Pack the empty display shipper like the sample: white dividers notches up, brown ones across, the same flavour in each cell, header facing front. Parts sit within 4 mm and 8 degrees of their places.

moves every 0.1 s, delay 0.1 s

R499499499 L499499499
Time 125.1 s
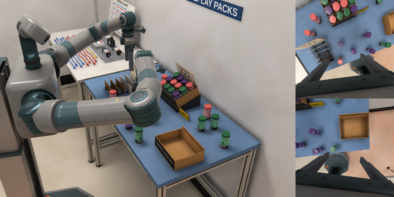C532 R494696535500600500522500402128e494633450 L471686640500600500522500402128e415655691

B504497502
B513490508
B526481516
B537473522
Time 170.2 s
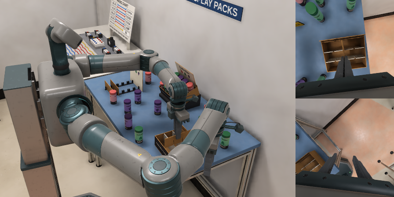C532 R557709460500600500466500406066e507650391 L534731532504600502543500410002e498664609

L500506501
L500510501
L500514501
L499517500
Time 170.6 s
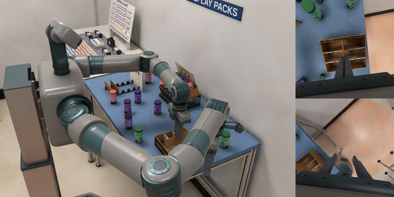C532 R557709460500600500466500406066e507650391 L535735533500600500543500410002e498667609

L498518501
L498519501
L499518501
L499517500
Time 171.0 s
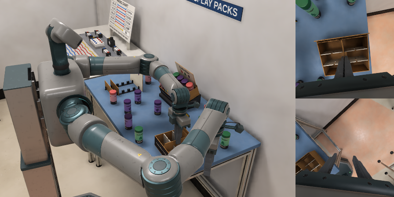C532 R557709460500600500466500406066e507650391 L535742533500600500543500410002e497671609

L499513500
L499509501
hold
hold
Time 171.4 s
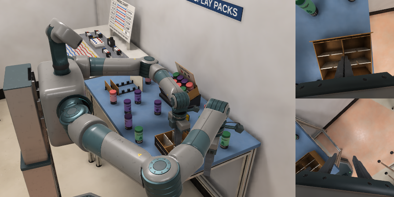C532 R557709460500600500466500406066e507650391 L535745532500600500543500410002e497673609

hold
hold
hold
L498500500500500500514
hold
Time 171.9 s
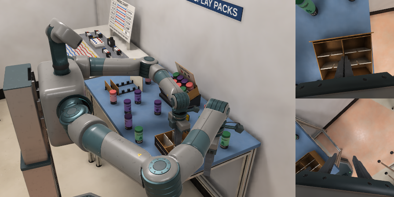C532 R557709460500600500466500406066e507650391 L535746533500600500543500410016e497673609

hold
hold
L499493501
L499484501
L499469502
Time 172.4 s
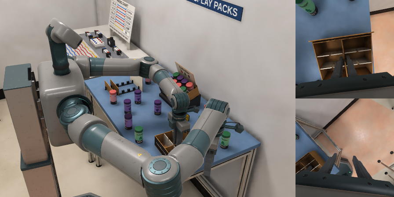C532 R557709460500600500466500406066e507650391 L535745532500600500543500410016e497673609

L497453504500499500500
L490452515500496500500
L479465532500491500500
L470483548500486500500
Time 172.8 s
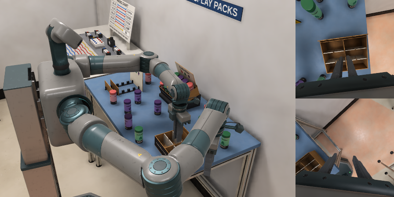C532 R557709460500600500466500406066e507650391 L532729537501600500547500412016e496664615

L465494557500483500500
L463498559500482501500
L463499558500482501500
L463500557500482501500
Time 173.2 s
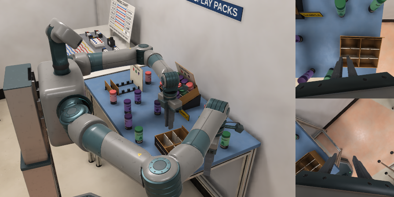C532 R557709460500600500466500406066e507650391 L520728557501600500565499424016e487663636

L463500558500482501500
L462500559500482501500
L462500559500483501500
L463500558500483501500e452497549
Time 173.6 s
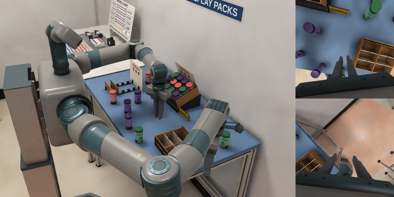C532 R557709460500600500466500406066e507650391 L509728575501600500578499437016e472664655

L463500558500482501500e448497547
L464500558500482501500
L463500558501482501500
L463499558501483501500
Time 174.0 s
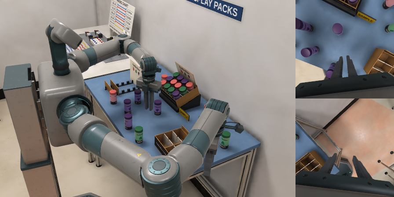C532 R557709460500600500466500406066e507651391 L497728595501600499590499456016e452664672

L463499558501483501500
L463500558500482501500
L464500558500482500500e427497528
L464500558500482500500
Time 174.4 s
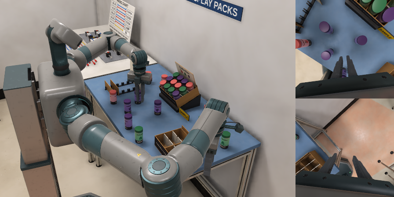C532 R557709460500600500466500406066e507651391 L483728618501600500598499479016e428664684

L464499558500483500500
L463500558501483501500
L464499557501483501500
L464499557501482501500
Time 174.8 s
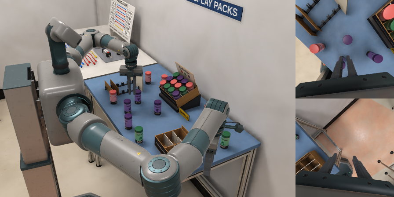C532 R557709460500600500466500406066e507650391 L470728638500600500600500500016e401663689

L464499557500482500500
L463499558500482500500
L464499558501483500500
L464499557501483500500
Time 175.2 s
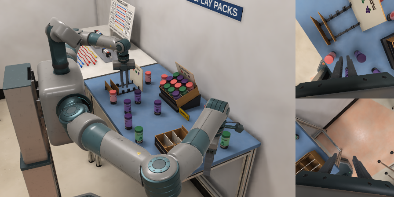C532 R557709460500600500466500406066e507650391 L458728659500600499598500521016e377662688

L464499557501483500500
L465502555501483500500
L468507551501484500500
L475513539501488500500e476501493
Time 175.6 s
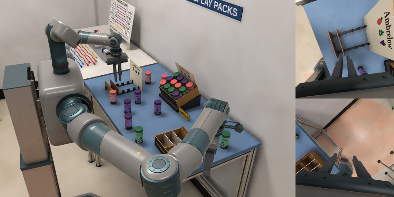C532 R557709460500600500466500406066e507650391 L446729679500600500591500541016e360660684

L485516523501493500500e488502497
L493515510e497503500
L498508503501499500500e501501501
Le502501501
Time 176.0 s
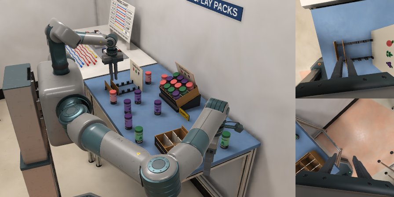C532 R557709460500600500466500406066e507650391 L442734685500600500589500546016e357661683

hold
hold
hold
L499499499
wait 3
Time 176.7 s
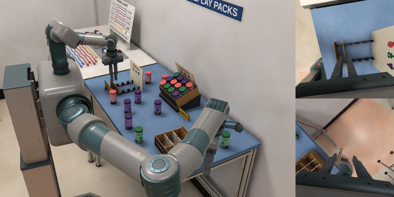C532 R557709460500600500466500406066e507650391 L442734685500600501588499547016e357661682

hold
L500499498
hold
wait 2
L499506499
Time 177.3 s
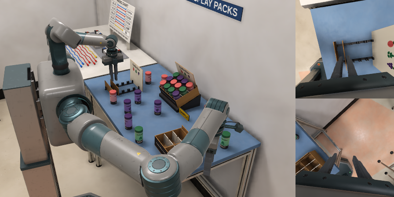C532 R557709460500600500466500406066e507650391 L442734684500600501588499547016e357661683

L500513498
L500522498499500501500
L500525499
L499523500500500500500
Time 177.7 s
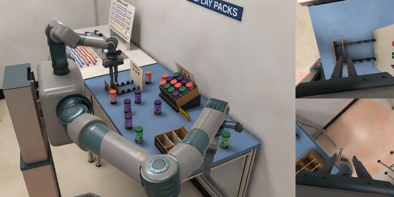C532 R557709460500600500466500406066e507650391 L442742684499600500588501547016e358661683

L499517500
L499509499
hold
hold
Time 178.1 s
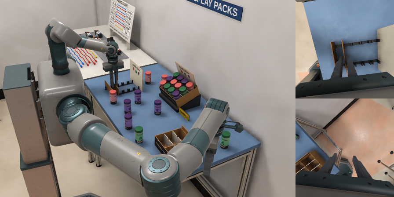C532 R557709460500600500466500406066e507650391 L442746684500600500588500547016e359662683

L500500499500500500484
hold
L499499500
hold
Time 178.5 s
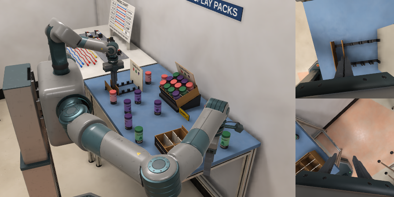C532 R557709460500600500466500406066e507650391 L442746684500600500588500547002e359662683

hold
hold
L500491499
L500480499
L500464499
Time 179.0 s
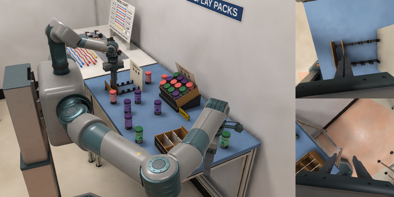C532 R557709460500600500466500406066e507650391 L442743684500600500588500547002e358661683

L500451498
L503444492500502500500
L509445483500505500500
L518460467500509500500
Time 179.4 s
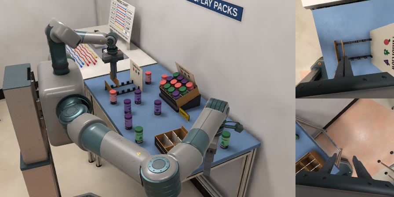C532 R557709460500600500466500406066e507650391 L444723681501600500590499544002e358660683

L527477454500513500500
L532491445500515500500
Re501500502 L535497442500516500500e552500512
L534499441500516500500
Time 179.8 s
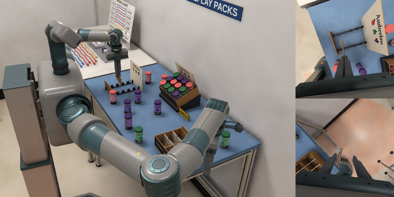C532 R557709460500600500466500406066e508650391 L454720665500600501596499529002e372661687

L534498441500517499500
L533499441500517499500
L533500441499517499500
L534500442499516500500
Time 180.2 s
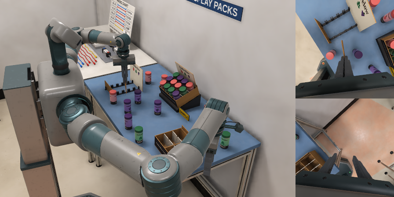C532 R557709460500600500466500406066e507650391 L466720644501600502600499509002e395660689

L534499442500516499500e575498492
L534499442500516499500e574497489
L533499442500517499500e576497482
L533499442500517499500e575500478
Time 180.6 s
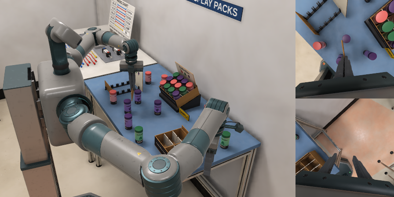C532 R557709460500600500466500406066e507650391 L480720621502600502599499486002e421660686

L534499442500516499500e574500473
L534499442500516499500e572499468
L534500442500516499500e569499464
L533499442500516499500e565500461
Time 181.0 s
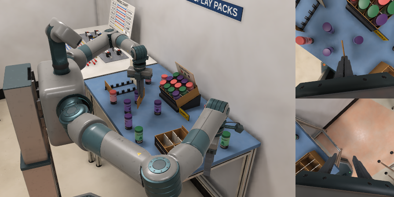C532 R557709460500600500466500406066e507650391 L491720603502600502595499469002e447659675

L533499443500516499500e560499459
L533499443500517499500
L534499443500517499500
L534499443501517499500
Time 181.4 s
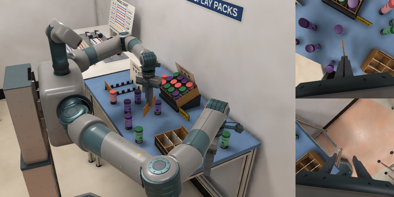C532 R557709460500600500466500406066e507651391 L505720580503600502586499449002e468659659

L533499443501516498500
L533499443501516498500
L533499443500516499500
L534499443500516499500
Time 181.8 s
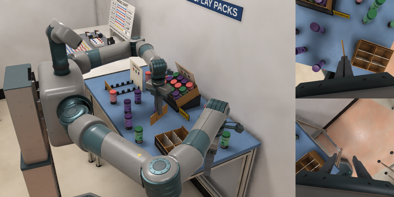C532 R557709460500600500466500406066e507651391 L516720562504600503576499434002e484658640

L533500443500516499500
L533499443501517498500
L533499443501517498500
L534498444501516498500
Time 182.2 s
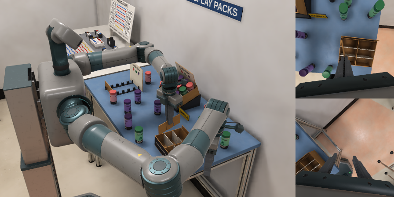C532 R557709460500600500466500406066e507651391 L529720539505600504559500419002e495658619

L533500445500516499500
L530507452500514499500
L524515460500512499500
L515520476
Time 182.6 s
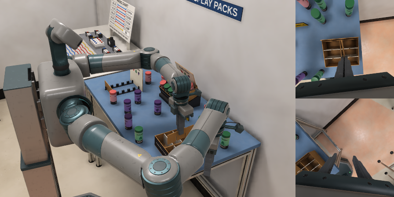C532 R557709460500600500466500406066e507651391 L539722524505600504546501411002e500659599

L507519489
L501513499
hold
hold
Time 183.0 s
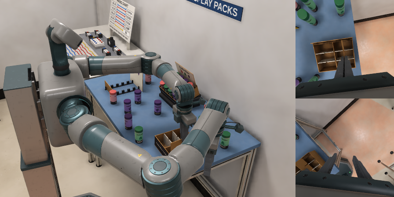C532 R557709460500600500466500406066e507651391 L541727521506600503544500410002e500662596

hold
hold
hold
hold
L498499502
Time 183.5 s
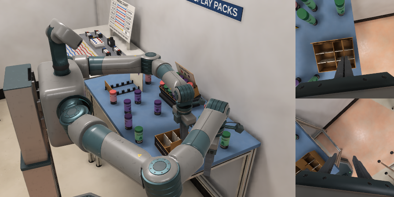C532 R557709460500600500466500406066e507651391 L541728521506600503544500410002e500662596

hold
hold
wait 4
L498502501500501499500
L496506500
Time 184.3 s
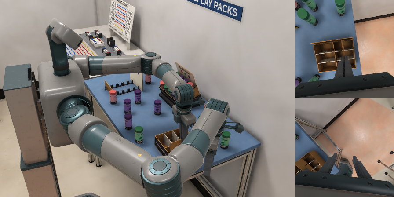C532 R557709460500600500466500406066e507651391 L540728521506600503543500410002e500662597

L496508500500501500500
L497507500499500502500
L498505500498500503500
L499504501498500503500
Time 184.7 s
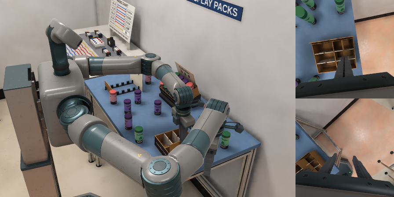C532 R557709460500600500466500406066e507651391 L540731521504600502543500410002e500664597

L499503501498500503500
L499504501498500503500
L499507501499500503500
L500510501
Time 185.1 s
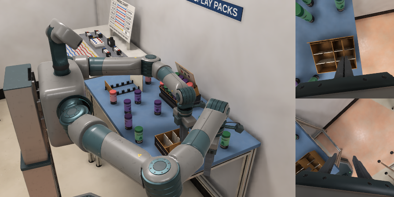C532 R557709460500600500466500406066e507651391 L540733521500600500543500410002e500666597

L500514501
L499516500
L498518500
L498518501
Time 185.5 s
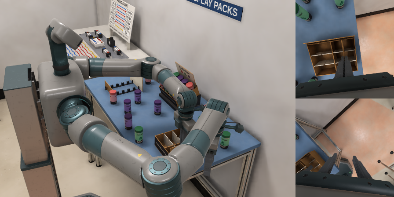C532 R557709460500600500466500406066e507651391 L540738521500600500543500410002e500669596

L499518501
L499516501
L499512500
L499508500
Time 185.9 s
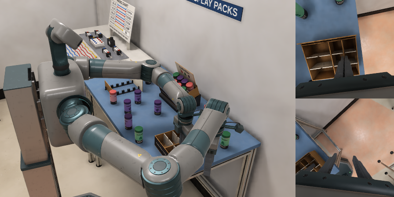C532 R557709460500600500466500406066e507651391 L540744521500600500543500410002e500673596

L499504501
hold
hold
hold
hold
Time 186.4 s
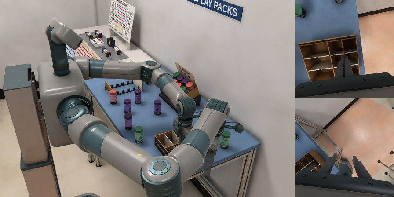C532 R557709460500600500466500406066e507651391 L540746521500600500543500410002e500674596

L499499501500500500514
hold
hold
L498499500
L498494500
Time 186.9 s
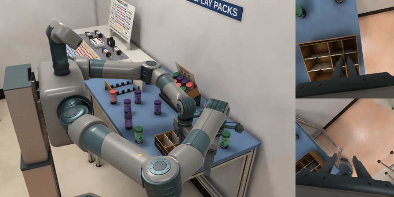C532 R557709460500600500466500406066e507651391 L540746521500600500543500410016e500674596

L498484500
L498468502
L497452504500499500500
L489452515500495500500
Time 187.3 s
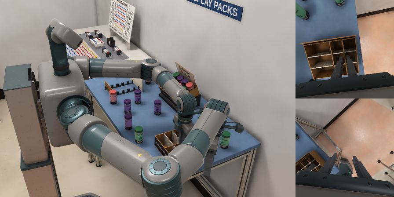C532 R557709460500600500466500406066e507651391 L540737522500600500543500410016e500668597

L477466532500491500500
L467483547500486500500
L462494556499484500500
L461498557500484501500
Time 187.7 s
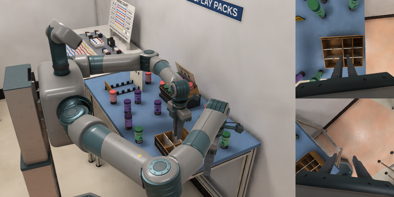C532 R557709460500600500466500406066e507651391 L529728538501600500557499418016e496663614

L460500557500484501500
L460500556500484501500
L459500557500483501500
L459500557500483501500
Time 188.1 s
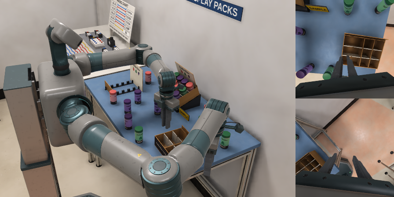C532 R557709460500600500466500406066e507651391 L516728557501600500572499431016e487664635

L460500558500483502500
L460500557500483502500
L460500557500483501500
L460500557500483501500e452499549
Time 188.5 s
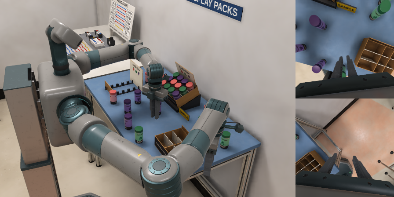C532 R557709460500600500466500406066e507651391 L504728575501600500583499445016e473665654

L460500557500484501500e448498547
L460500557500484501500e443497546
L460500557501484501500
L460500557501483501500
